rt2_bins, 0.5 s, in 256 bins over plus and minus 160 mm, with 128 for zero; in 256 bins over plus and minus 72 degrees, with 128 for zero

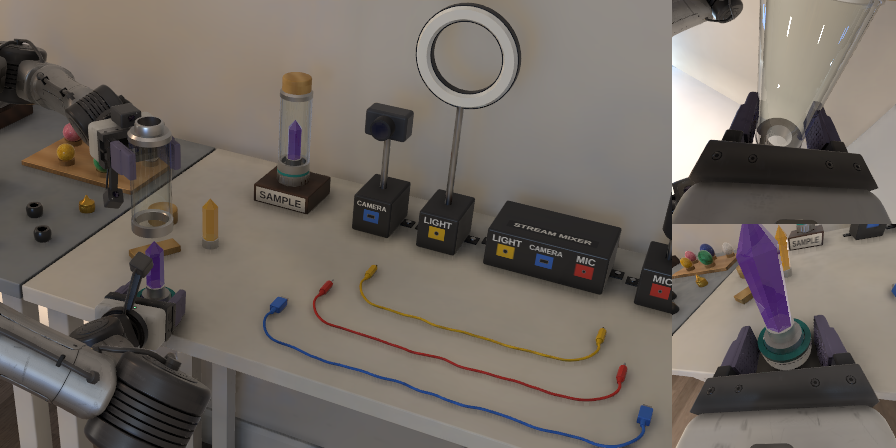R 427 28 22, 55 82 -14, 83 -56 0, 67. L 429 29 251, 28 -96 0, 96 28 0, 57. Base. Camera 216 -1191 828, 33 81 -48, 94 -34 6

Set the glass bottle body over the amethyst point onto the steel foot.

0 128 128 128 128 128 128 72 128 128 79 127 127 127 128 128 128 128
